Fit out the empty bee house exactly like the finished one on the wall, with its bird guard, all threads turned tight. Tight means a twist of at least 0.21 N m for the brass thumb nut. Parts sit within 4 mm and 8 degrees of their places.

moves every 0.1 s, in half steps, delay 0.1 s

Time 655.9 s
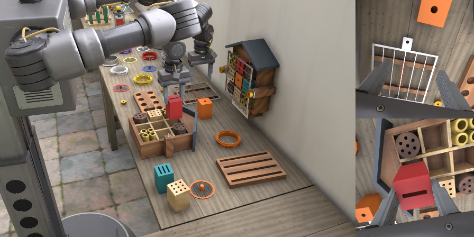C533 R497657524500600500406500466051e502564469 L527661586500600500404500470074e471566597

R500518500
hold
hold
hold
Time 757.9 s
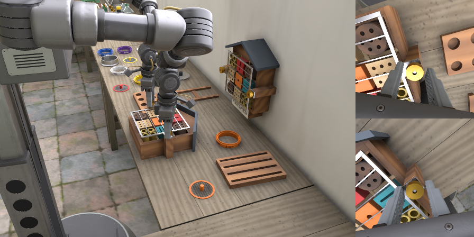C533 R492670491500600500509500400036e510562447 L473670546500600499496501600036e466573600

R498500499500390500500 L501500498500390500500
R499500498500392500500e499508498 L500500500500390500500
R500500500500392500500 L498500499500390500500
R500500500500392500500e501504498 L500500500500392500500
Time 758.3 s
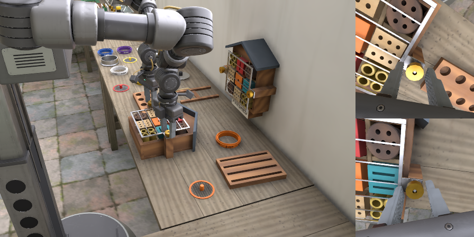C533 R492670491500600500578500437036e510562447 L473670546501600499425501566036e465575601

R500498500500390500500 L500500500499390502500e503498497
R500500500500390500500e501502496 L500500500499390502500e507488496
R502500501500390500500 L500498500500390500500
R499502498500390500500e500508494 L498500499500390500500
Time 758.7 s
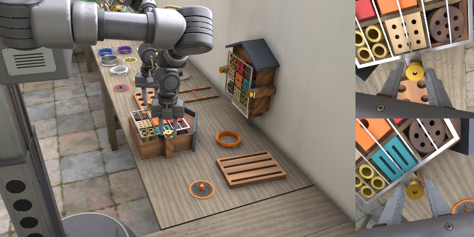C533 R492670491500600500599500513036e510562447 L473670546500600500400500492036e465575601

R500498500502390501500 L500498500500392500500e501498498
R500500500500390500500e501498498 L500500500499392502500e506492495
R500500500500390500500e501502498 L500500500499390502500
R498500499500414500500 L500500500500414500500
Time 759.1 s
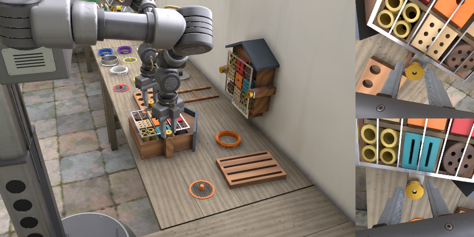C533 R492670491500600500559500581036e510562447 L473670546500600500436500423036e465576601

R500500500500458500500 L500500500500456500500
hold
R500500500500500500500
hold
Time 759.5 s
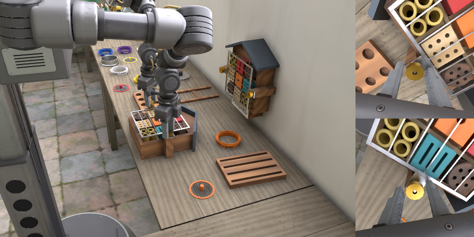C533 R492670491500600500543500590036e510561447 L473670546500600499452500412036e464576601

hold
R500498500500500500464 L500500500500500500464
hold
R498500499
hold
